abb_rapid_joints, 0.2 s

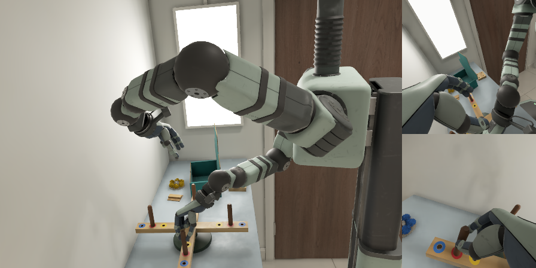R joints 21 -2 121 89 -4 59 -111, 439 181 124, -3 53 -84, 100 3 -2, 4, tips 14 27 104, 14 50 105, 6 38 53, -9 36 47. L joints 134 38 35 95 12 -63 -67, 443 143 398, -47 -12 -88, -25 97 0, 53, tips 12 -7 105, 20 -72 106, 6 -72 105, -9 -34 55. Torso joints 812. Base. Camera 102 844 720, 33 -88 -34, -94 -32 -8
T_ROB_R: MoveAbsJ [21.3,-2.0,120.9,89.2,-4.4,58.7,-110.5], vmax, fine, tool0;
T_ROB_R: g_MoveTo 4.1;
T_ROB_R: Set_thumb [13.9,27.3,104.3];
T_ROB_R: Set_index [13.7,50.4,105.1];
T_ROB_R: Set_middle [5.6,37.7,53.2];
T_ROB_R: Set_ring [-8.8,36.4,46.8];
T_ROB_L: MoveAbsJ [134.0,37.9,35.5,94.6,11.9,-63.2,-67.4], vmax, fine, tool0;
T_ROB_L: g_MoveTo 52.6;
T_ROB_L: Set_thumb [12.3,-6.5,104.6];
T_ROB_L: Set_index [19.5,-71.7,105.8];
T_ROB_L: Set_middle [5.7,-71.9,105.5];
T_ROB_L: Set_ring [-8.7,-33.6,55.0];
Set_torso [811.6];
Set_base [0.0,0.0,0.0];

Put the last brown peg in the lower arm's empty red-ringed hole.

T_ROB_R: MoveAbsJ [21.3,-1.9,121.1,89.3,-4.1,58.7,-110.5], vmax, fine, tool0;
T_ROB_R: g_MoveTo 0.0;
T_ROB_R: Set_thumb [15.8,40.2,100.2];
T_ROB_R: Set_index [15.2,39.4,101.2];
T_ROB_R: Set_middle [5.6,37.7,53.1];
T_ROB_R: Set_ring [-8.8,36.5,46.7];
T_ROB_L: Set_thumb [12.6,-6.0,104.5];
T_ROB_L: Set_index [19.3,-71.1,105.7];
T_ROB_L: Set_middle [5.7,-71.8,105.5];
T_ROB_L: Set_ring [-8.7,-33.7,54.6];
Set_base [0.1,-0.1,0.0];
